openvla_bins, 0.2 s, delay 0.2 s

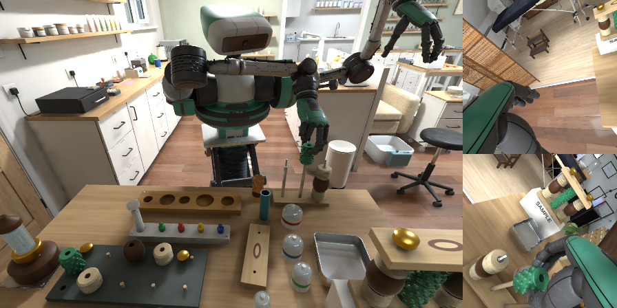R 228 -21 662, -12 89 45, 24 46 -85, 32, tips 15 23 124, 24 70 125, 6 72 125, -11 42 56, -22 42 51. L 498 -282 645, 2 86 51, -45 -45 77, 96, tips 15 12 123, 21 -106 124, 4 -106 125, -13 -107 122, -28 -104 102. Base. Camera 530, -2 -86 -51

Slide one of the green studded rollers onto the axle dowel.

128 130 129 128 128 128 46 128 128 128 128 128 128 128 128 128 128 128 128 128 128 128 128 128 128 128 128 128 255 128 128 128 128 128 128 128 128 128 128 128 128 128 128 128 128 128 128
